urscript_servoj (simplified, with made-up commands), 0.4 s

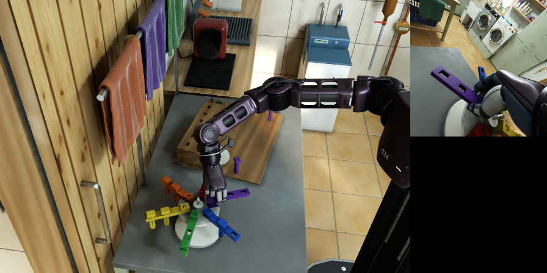R joints 81 34 -95 55 127 -68 -79, 571 -151 140, -3 0 -100, 2 100 0, 16, tips 12 24 104, 20 53 105, 4 53 105, -9 35 47, -18 35 43. Torso joints 750. Base. Camera 857 640 1093, -22 -73 -65, -96 27 2
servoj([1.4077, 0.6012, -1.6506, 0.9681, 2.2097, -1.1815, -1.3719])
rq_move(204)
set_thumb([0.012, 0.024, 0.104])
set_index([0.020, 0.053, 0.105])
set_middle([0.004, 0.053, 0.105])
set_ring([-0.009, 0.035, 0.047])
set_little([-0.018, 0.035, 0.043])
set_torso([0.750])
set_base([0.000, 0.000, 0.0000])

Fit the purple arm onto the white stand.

servoj([1.3888, 0.5907, -1.6452, 0.9451, 2.2070, -1.1777, -1.3901])
rq_move(250)
set_thumb([0.016, 0.052, 0.093])
set_index([0.017, 0.037, 0.099])
set_middle([0.004, 0.040, 0.099])
set_ring([-0.009, 0.036, 0.047])
set_base([0.000, 0.000, 0.0003])
